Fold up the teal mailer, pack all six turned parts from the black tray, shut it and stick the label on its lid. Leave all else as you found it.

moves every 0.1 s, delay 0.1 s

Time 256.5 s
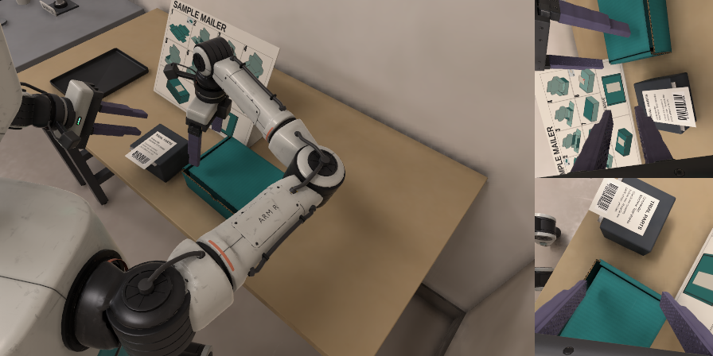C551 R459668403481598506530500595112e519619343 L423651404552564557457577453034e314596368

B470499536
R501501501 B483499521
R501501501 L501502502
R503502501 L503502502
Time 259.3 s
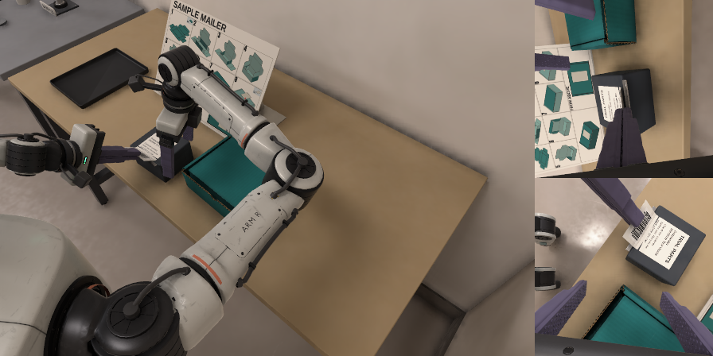C551 R450668398480598505523500597112e514619341 L420675407546565561461576448000e317610360

L504486506
L505480507
L505480506
L505476507
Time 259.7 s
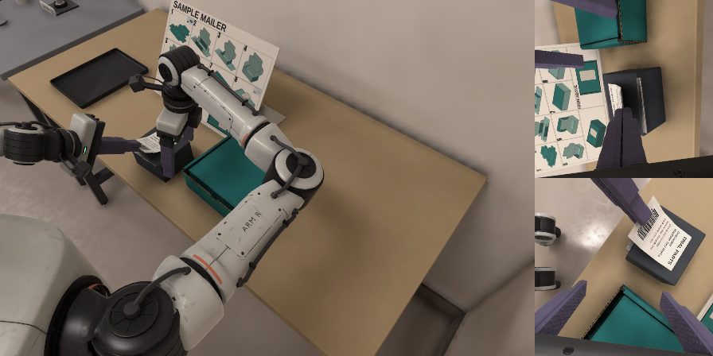C551 R450668398480598505523500597112e514619341 L422669409546565561461576448000e318607360

L506473508
L507469509
L506468507500498500500e509478500
L502474498500490500500e515481502
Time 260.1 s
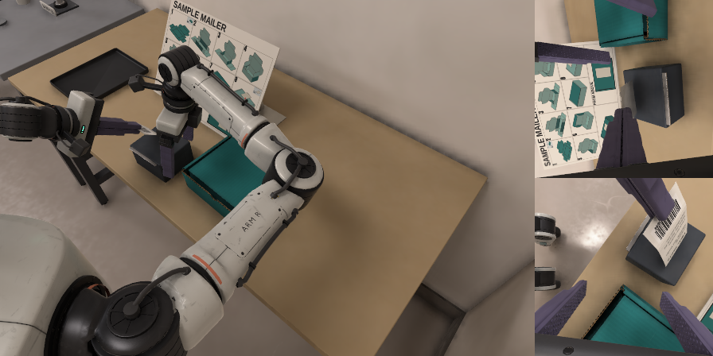C551 R450668398480598505523500597112e514619341 L425655413545565562462576448000e321597360

L497482487500480500500e523485505
L493493480501474500500e534491508
L492501479501473500500e541494508
L495503487501482500500e530497505
